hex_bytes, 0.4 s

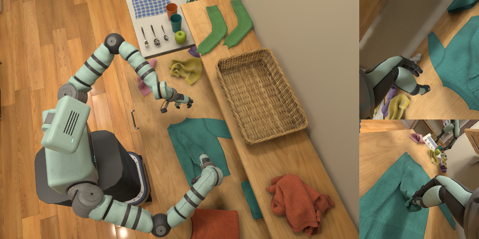R 70 1244 275, 0 100 0, -14 0 99, 0, tips 12 33 105, 18 39 104, 3 40 105. L -21 1167 547, 0 100 0, -99 0 -15, 35, tips 13 -15 104, 18 -63 105, 3 -63 105. Base. Camera 2130, -3 93 38, 100 4 0

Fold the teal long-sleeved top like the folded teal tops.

7F87479CA81180A6ECFFF80080080080080080080080080080080080080080080090F800800800800800800800800800800800800
